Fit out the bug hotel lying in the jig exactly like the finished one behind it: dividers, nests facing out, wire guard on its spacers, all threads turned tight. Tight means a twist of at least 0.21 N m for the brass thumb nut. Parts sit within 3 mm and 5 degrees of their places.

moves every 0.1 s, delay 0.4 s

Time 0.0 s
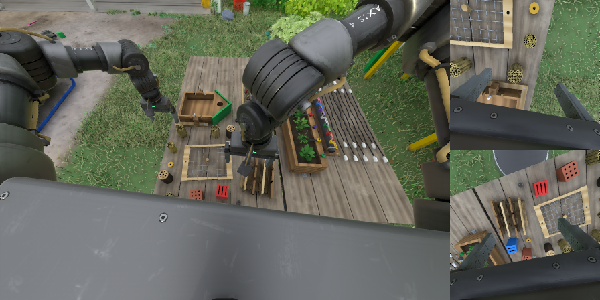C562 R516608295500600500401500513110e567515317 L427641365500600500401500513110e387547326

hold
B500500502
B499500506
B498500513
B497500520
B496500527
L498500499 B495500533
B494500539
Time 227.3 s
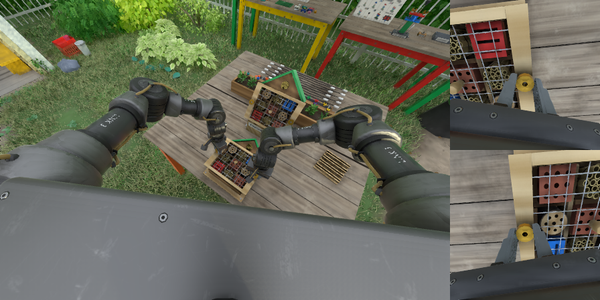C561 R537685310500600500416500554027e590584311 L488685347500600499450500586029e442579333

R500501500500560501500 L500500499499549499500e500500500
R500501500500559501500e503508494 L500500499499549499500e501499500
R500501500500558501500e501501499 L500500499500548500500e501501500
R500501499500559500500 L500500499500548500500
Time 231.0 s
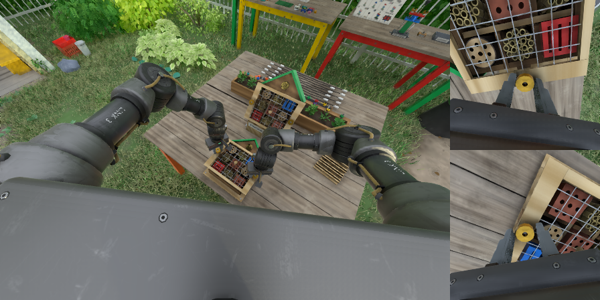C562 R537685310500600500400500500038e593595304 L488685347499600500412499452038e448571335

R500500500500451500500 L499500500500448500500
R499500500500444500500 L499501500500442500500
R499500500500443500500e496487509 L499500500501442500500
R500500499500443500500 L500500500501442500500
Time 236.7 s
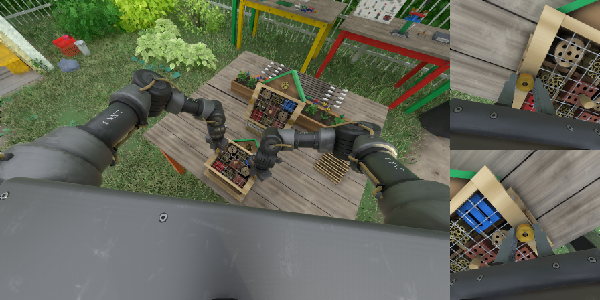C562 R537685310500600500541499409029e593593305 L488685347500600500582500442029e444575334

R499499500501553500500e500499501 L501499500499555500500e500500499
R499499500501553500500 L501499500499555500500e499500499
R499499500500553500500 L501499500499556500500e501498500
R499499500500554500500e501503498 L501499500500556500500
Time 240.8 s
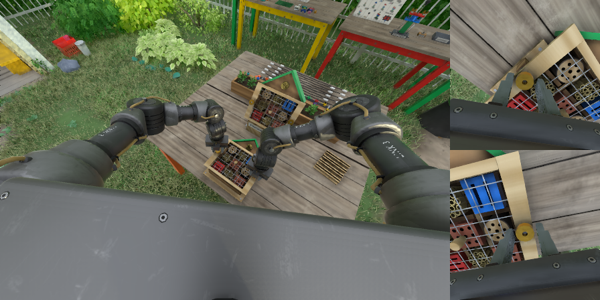C562 R537685310500600499591500457037e586578314 L489685347500600500599500513039e436593327

R500499500500447500500 L501499500501444500500e501499500
R501500500500447500500e501503499 L500500500501445500500e500501500
R500500500501447501500 L500500500500445500500e501500500
R500500500500447501500e503503498 L499500500500444500500e501498501
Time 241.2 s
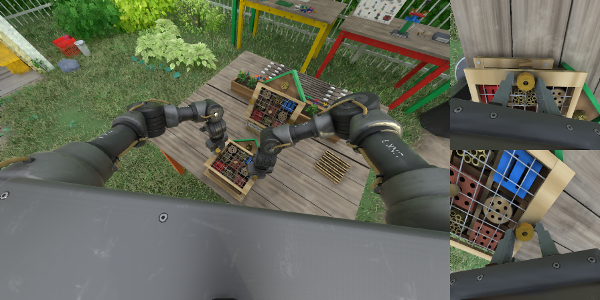C562 R537685310500600499595501532037e585577315 L488684347500600500560500580039e436594327

R500499501500447500500 L500499500500444500500e501498501
R501500500500447500500e501503499 L500500500500445500500e501500500
R499500500500447500500 L500500500500444500500e501500500
R500500499500447500500e502503498 L500500500500444500500e500501499
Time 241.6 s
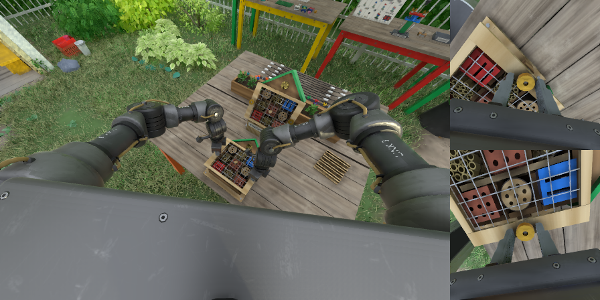C562 R537685310500600499547501588037e585577315 L488685347499600500485499599039e436593327

R500500500500455501500 L500500499500453500500e500501500
R501500500500474501500 L500500499500473500500
hold
hold
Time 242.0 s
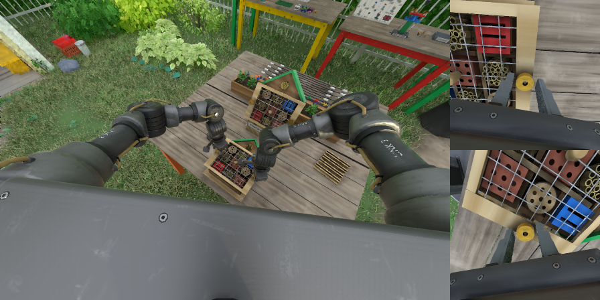C562 R537685310501600499473501596037e585577315 L488685347499600500419499559039e436594327

R500500500500501500479 L500500500500500500478
hold
hold
R500500499
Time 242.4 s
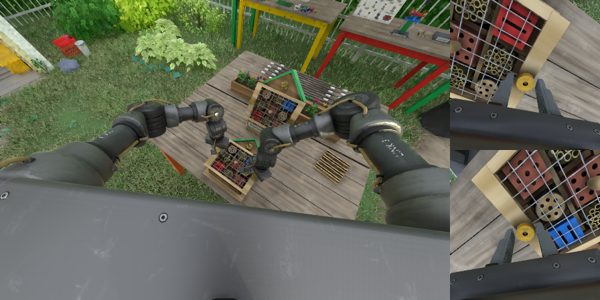C562 R537685310500600499452500588037e585577315 L488684347499600500407499538039e436594327

R500500499500508500500 L501499500500509500500
R500500499500527499500 L501499500500529500500
R500500499500544499500 L501499500500547500500
R500500499500551500500 L501499500500554500500
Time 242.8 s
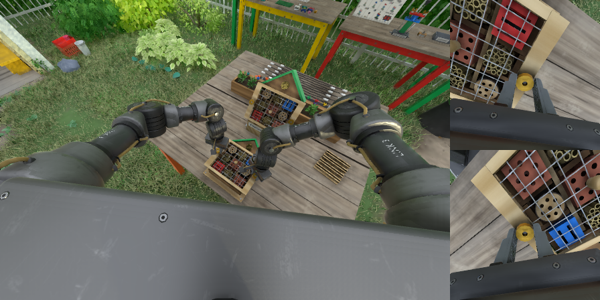C562 R537685310500600499453500588029e585577315 L488684347499600500407499538029e436594327

R500500499500553500500 L501499499500555500500e503484507
R500500499500554500500 L501499499500556500500
R500500499500553500500 L501499499499556500500
R500500499500553500500 L501499499499556500500
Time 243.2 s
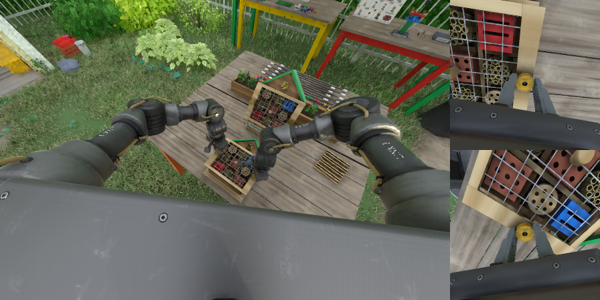C562 R537685310501600500493500600029e587579314 L488684347499600500434499575029e437591328

R500500499500553500500 L501499499499556500500
R499500499500554500500 L501499499500556500500e506485506
R500500499500553500500 L501499498500555500500
R500500499500553500500 L501499498499556500500
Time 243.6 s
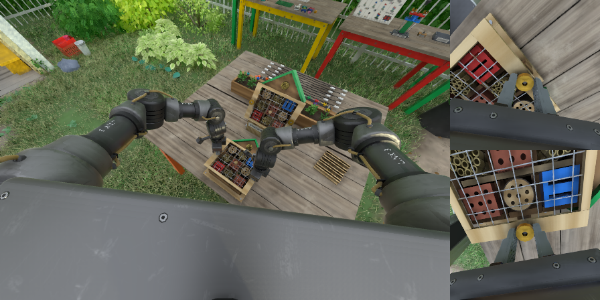C562 R537685310500600499564500577029e590585310 L488685347499600500507500600029e438586330

R500499500500553500500 L501499498499556500500e511483505
R500499500500554500500e502507495 L501499498499556500500
R500499500500554500500e500500500 L501499498499556500500e506490502
R500499500499553500500 L501499498499555500500e501499500
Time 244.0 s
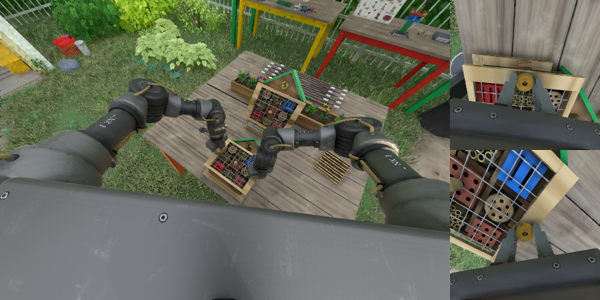C562 R537685310500600499599500512029e592590307 L488685347499600501576500565029e440580333

R500499500499553500500e500498501 L501499498499556500500e500501500
R500499500500553500500e500499501 L500499498500556500500e500500500
R500499500500553499500e499501500 L500499498500556500500e500499500
R500499500500553499500e499499501 L500499498499555500500e500500500
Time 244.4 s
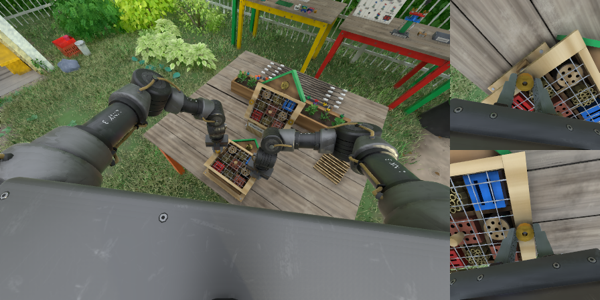C562 R537685310499600499574500432029e594594304 L488685347500600500598500481029e444575334

R500499500500554500500 L500499498499556500500e501499500
R500499499500553500500e499498502 L500499498500555500500e502498500
R500499499500553500500 L500499498500555500500e502499501
R500499499500553500500e498498502 L500499499499556500500e500500500
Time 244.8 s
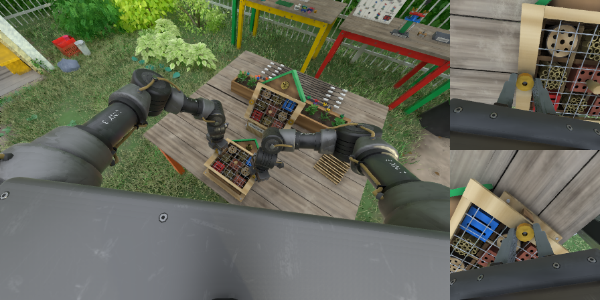C562 R537685310499600500517500401029e594594304 L488685347500600500563500423029e444575334

R500499499499553500500e498498502 L500499499499556500500e500500500
R500499499499553500500 L500498499500555500500e500501500
R500499499499553500500 L500498499500555500500
R500499499500553500500 L500498499500556500500
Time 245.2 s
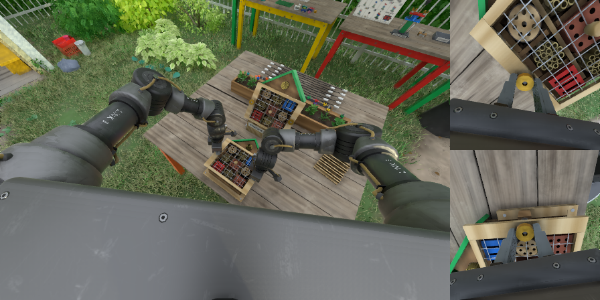C562 R537685310499600500444500417029e594594304 L488685347500600500489500401029e444574334

R500499499500546500500 L500498499500548501500
R500499499500527500500 L500498499500528501500
hold
hold
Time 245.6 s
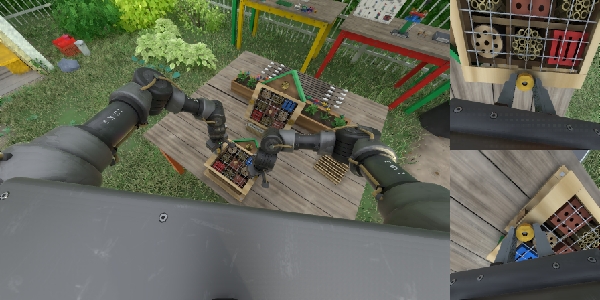C562 R537686310500600500401500487029e594596302 L488685347500600500416500446029e446572335

hold
hold
R500498499
hold
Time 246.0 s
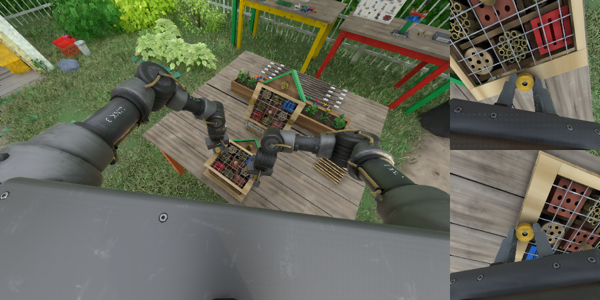C562 R537685310500600500401500511029e594598301 L488685347499600500405499468029e448570335

hold
R500497499500500500510 L500498499499500500510
R500497499500500500509 L500498499499500500509
hold
R500499499
R500501499500492500500e498491507 L500501500500492500500
R500501500500473500500e496482513 L500501500500471500500
R500499501500456500500 L499500500501453500500
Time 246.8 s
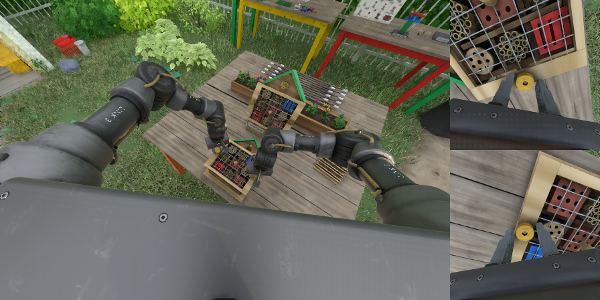C562 R537685310500600500401500511038e594598302 L488684347500600500405500468038e448570335

R500499500500448500500 L499500500501445500500
R500500499500447500500e496488508 L500500500500445500500
R500500500500447500500 L500500500500445500500
R500500500500447500500 L500500500500445500500
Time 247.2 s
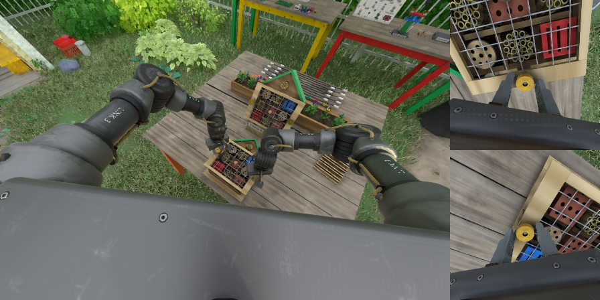C562 R537685310500600500403500477038e593593305 L488684347500600500423500436038e445573335

R500500500500447500500 L500500500501445500500
R500499500500447499500 L499500500501444500500
R499499500500448499500 L500500500501445500500
R500500500500447500500 L500500500500445500500
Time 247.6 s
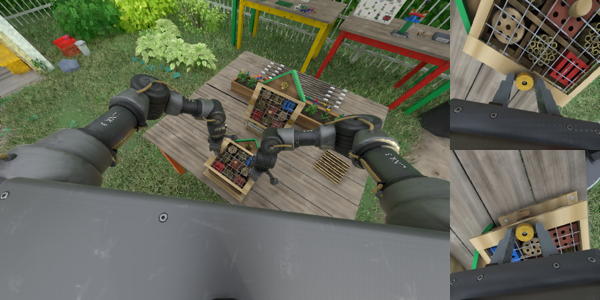C562 R537685310500600500437500422038e592589308 L488685347500600500481500402038e442578334

R500500500500447500500 L500500500500445500500
R500500499500447500500 L500500500501445500500
R500499500500448500500 L500500500501445500500
R500500500500448500500e492486508 L500500500501444499500
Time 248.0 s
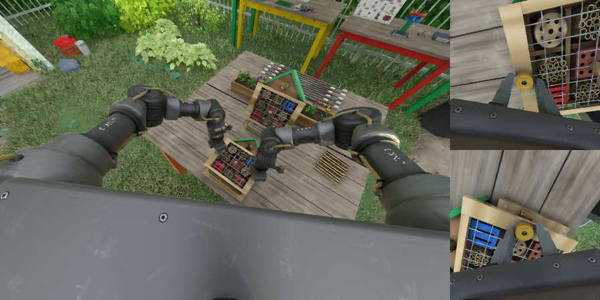C562 R537685310500600500508500400038e590585311 L489684347500600501557501418038e439584332

R500500500500447500500 L500500499500444499500
R500500500500447500500e493491505 L500500499500444500500e499510495
R500499500500447500500e500500500 L500499500500445500500e501503498
R501499499500447500500 L500500500501445500500e502499500
